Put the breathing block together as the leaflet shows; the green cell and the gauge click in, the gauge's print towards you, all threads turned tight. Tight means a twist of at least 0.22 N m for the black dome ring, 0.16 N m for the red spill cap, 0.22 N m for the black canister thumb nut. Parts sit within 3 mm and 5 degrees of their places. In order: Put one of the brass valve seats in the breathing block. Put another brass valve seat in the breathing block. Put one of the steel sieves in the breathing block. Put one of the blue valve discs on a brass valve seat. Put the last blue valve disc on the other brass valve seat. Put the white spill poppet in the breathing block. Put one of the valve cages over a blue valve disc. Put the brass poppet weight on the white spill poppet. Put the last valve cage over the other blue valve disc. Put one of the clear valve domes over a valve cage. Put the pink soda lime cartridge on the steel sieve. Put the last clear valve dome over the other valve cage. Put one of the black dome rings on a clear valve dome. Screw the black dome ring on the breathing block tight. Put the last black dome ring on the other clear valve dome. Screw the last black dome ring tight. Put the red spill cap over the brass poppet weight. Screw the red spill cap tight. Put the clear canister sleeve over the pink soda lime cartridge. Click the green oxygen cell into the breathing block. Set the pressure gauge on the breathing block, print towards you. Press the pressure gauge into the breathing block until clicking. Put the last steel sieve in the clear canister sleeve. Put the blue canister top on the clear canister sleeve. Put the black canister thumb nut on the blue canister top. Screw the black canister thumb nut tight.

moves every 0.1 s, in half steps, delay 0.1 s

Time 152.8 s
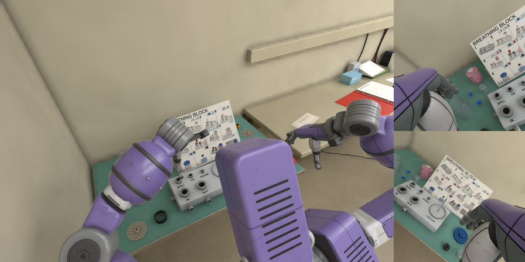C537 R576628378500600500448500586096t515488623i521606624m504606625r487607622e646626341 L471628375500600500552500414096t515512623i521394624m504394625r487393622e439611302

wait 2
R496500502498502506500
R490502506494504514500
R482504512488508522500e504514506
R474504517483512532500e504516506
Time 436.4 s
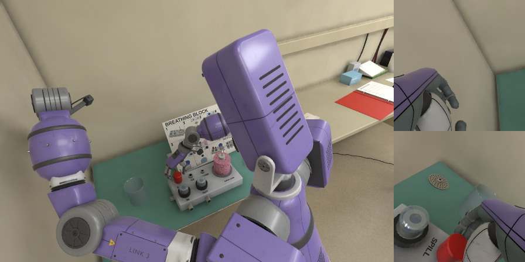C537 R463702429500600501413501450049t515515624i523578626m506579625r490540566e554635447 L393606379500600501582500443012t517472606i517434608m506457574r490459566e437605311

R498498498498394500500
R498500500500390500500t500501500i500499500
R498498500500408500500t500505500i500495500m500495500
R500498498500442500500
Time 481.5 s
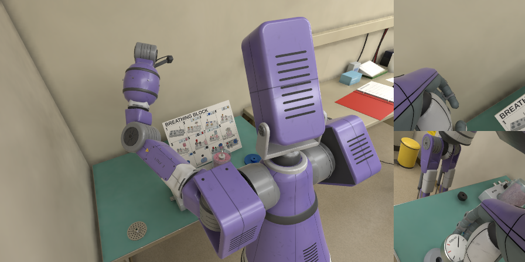C537 R600704480501600501436501423038t515520624i524573626m506572625r490541558e628647432 L446606462500600500543500410012t517472606i517434608m506457574r490459566e450605382

R458392495t504538486i497479494m499483493r500501499e512458510
R442398491498498500500r500501499e504452516
R426412487r500501499e492460520
R412428486r500501499e478472522
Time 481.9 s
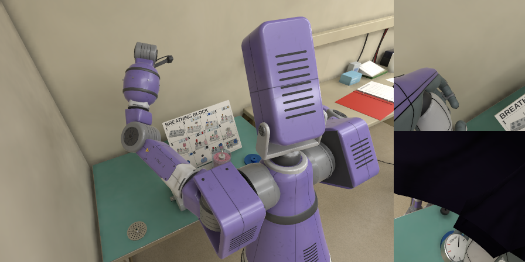C537 R591682479501600501437501422037t515520624i524573626m505572625r490542556e631639434 L446606462500600500543500410012t517472606i517434608m506457574r490459566e450605382

R402446486500498500500e466482525
R392458484e455490527
R386476480e444502525
R386486482e438506523
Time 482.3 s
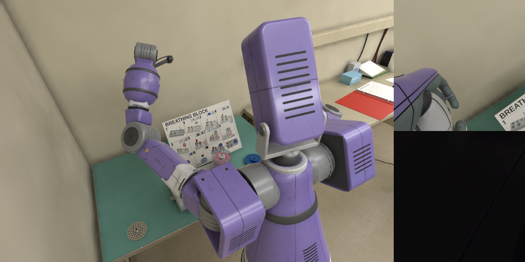C537 R570672475502600501438502422037t515520624i524574626m505572625r490543556e625635439 L446606462500600500543500410012t517472606i517434608m506457574r490459566e450605382

R382494480500498502500
R386500480
R386500478
R386500476
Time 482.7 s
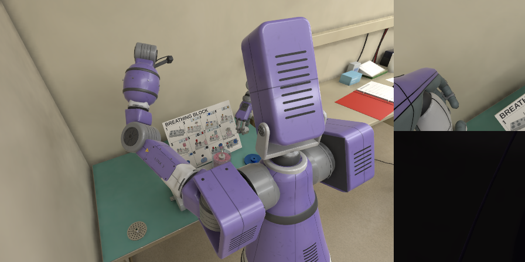C537 R546670471501600501439501421037t515520624i524574626m505572625r490543556e611637443 L446606462500600500543500410012t517472606i517434608m506457574r490459566e450605382

R383500470500498502500
R387500466
R391500460500498500500e424496504
R393498454e426494499
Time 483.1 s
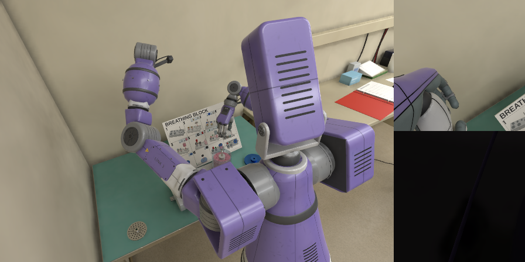C537 R523671465501600500439501420037t515520624i524574626m505572625r490543556e594638445 L446606462500600500543500410012t517472606i517434608m506457574r490459566e450605382

R399500442e434500495
R407506430500498502500
R419526430
R433552435
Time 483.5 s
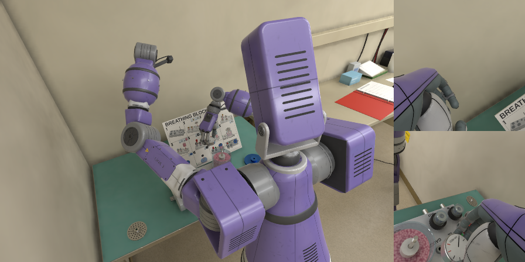C537 R503671452501600500440501420037t515520624i524574626m505572625r490543556e580638444 L446606462500600500543500410012t517472606i517434608m506457574r490459566e450605382

R451578451500498500500
R469594467
R486590484
R496572494
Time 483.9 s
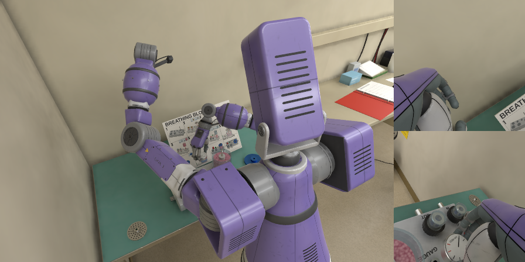C537 R494688443502600500441501419037t515520624i524574626m505572625r490543556e572646440 L446606462500600500543500410012t517472606i517434608m506457574r490459566e450605382

R500542500
R500518500
hold
R500500500
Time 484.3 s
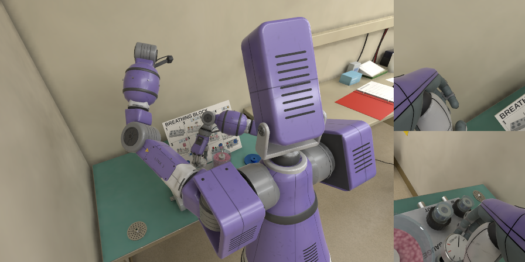C537 R493695443501600500441501419037t515520624i524574626m505572625r490543556e572650438 L446606462500600500543500410012t517472606i517434608m506457574r490459566e450605382

hold
R500506500
R498514500
R498522500500498498500
R498524500
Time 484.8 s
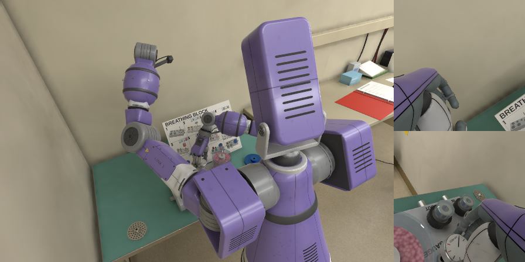C537 R493697443501600500441501419037t515520624i524574626m505572625r490543556e572651437 L446606462500600500543500410012t517472606i517434608m506457574r490459566e450605382

R498524500498498498500
R498524500
R498524500
R498524500
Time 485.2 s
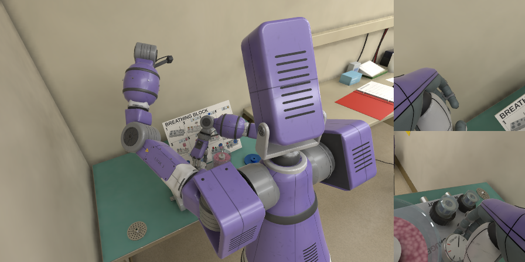C537 R493702443502600499442501418037t515520624i524574626m505572625r490543556e569652436 L446606462500600500543500410012t517472606i517434608m506457574r490459566e450605382

R500520500
R500518500
R500514500
R500514500
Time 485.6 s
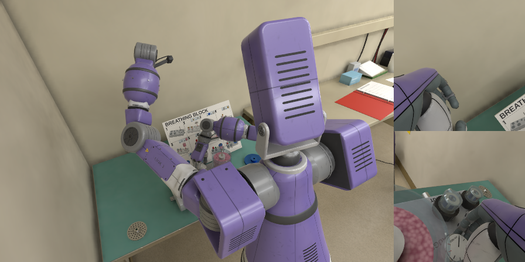C537 R493706443502600500442501418037t515520624i524573626m505572625r490543556e569654435 L446606462500600500543500410012t517472606i517434608m506457574r490459566e450605382

Rt503537487
R500514500
R500512500
R502506500
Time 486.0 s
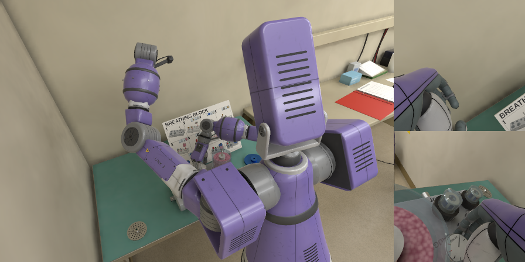C537 R492706443502600500442501418037t515520624i524573625m505571624r490543556e568654434 L446606462500600500543500410012t517472606i517434608m506457574r490459566e450605382

R502502500
R502498500
R500496502
hold
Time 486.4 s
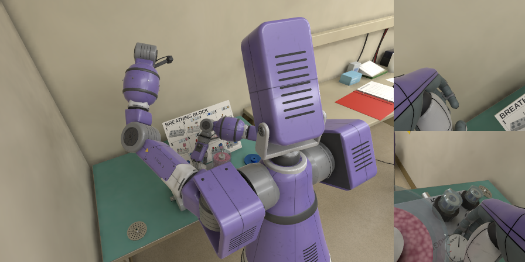C537 R493706442502600500442501418037t514520624i524573625m505572624r490543556e569654435 L446606462500600500543500410012t517472606i517434608m506457574r490459566e450605382

R500498500
hold
hold
Rt503536488i498480495m500485495
Rt501518496i499490498m500492498
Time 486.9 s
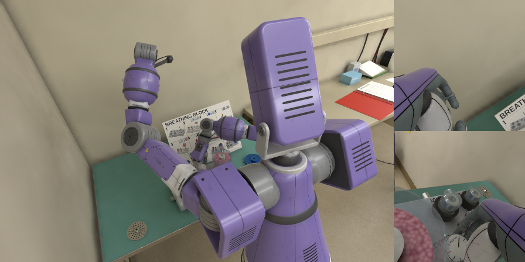C537 R493706443502600500442501418037t514520624i524573625m505572624r490543556e569654435 L446606462500600500543500410012t517472606i517434608m506457574r490459566e450605382

Rt500499500i499500500m500499500
Ri500501500m500501500
Rt500499500i500502500m500501500
Rt500499500i500502500m500502500
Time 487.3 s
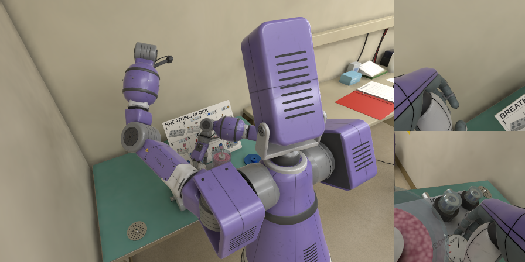C537 R493706443502600500442501418041t514518624i523575626m505573625r490543556e569654435 L446606462500600500543500410012t517472606i517434608m506457574r490459566e450605382

Rt500498500i500503500m500503500
Rt501492500i500508500m500509500r500498504
Rt501494500i500506500m501507500r500497506
Ri500503500r500498508
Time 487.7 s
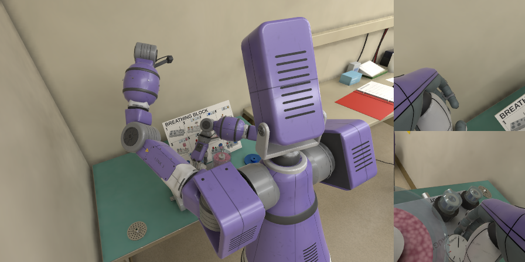C537 R493706443502600500442501418049t514515624i524579626m505578625r490542557e569654435 L446606462500600500543500410012t517472606i517434608m506457574r490459566e450605382

hold
R500494500r500500504
R500486500t500501500
R500480500
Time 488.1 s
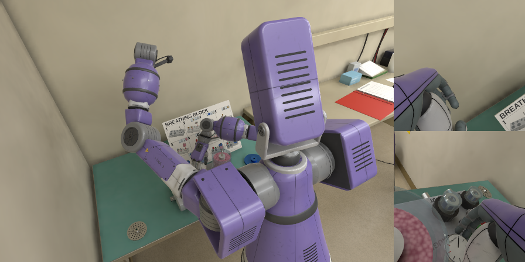C537 R493705443502600500442501418056t515511624i524582626m506582625r490540565e569653435 L446606462500600500543500410012t517472606i517434608m506457574r490459566e450605382

R500478500
R500482500
hold
hold
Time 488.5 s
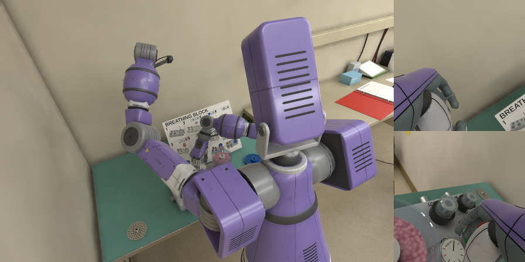C537 R493701443502600500442501418055t515512624i524582626m506582625r490540566e569652436 L446606462500600500543500410012t517472606i517434608m506457574r490459566e450605382

hold
Rt500506500i500494500m500494500
Rt500512500i500489500m500488500
Rt500512500i500488500m500488500
Rt500510500i500488500m500488500
